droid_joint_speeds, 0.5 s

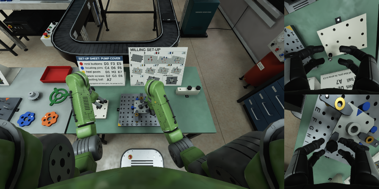R joints -23 -6 21 100 115 153 109, 405 -61 90, 0 -1 -100, 87 50 0, 37, tips 18 -26 147, 18 28 147, -18 26 147, -18 -27 147. L joints 17 -24 60 74 124 142 -2, 427 300 120, 0 0 -100, 34 94 0, 34, tips 19 25 131, 18 -25 130, -18 -26 131, -18 25 131. Torso joints 833. Base. Head 0 60. Camera 99 1 813, 50 0 -87, 0 -100 0

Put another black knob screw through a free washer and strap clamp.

[0.28, -0.38, 1.04, -0.56, -0.27, 0.31, -1.31, 0.72, 0.000, 0.000, 0.000, 0.000, 0.000, 0.000, 0.000, 0.000, 0.000, 0.000, 0.002, -0.002, 0.00, 0.00, 0.00, 0.00, 0.00, 0.00, 0.00, 0.73, 0.000, 0.000, 0.000, 0.000, 0.000, 0.000, 0.000, 0.000, 0.000, 0.000, 0.000, 0.000, 0.000, 0.000, 0.000, 0.000, 0.00, 0.00]
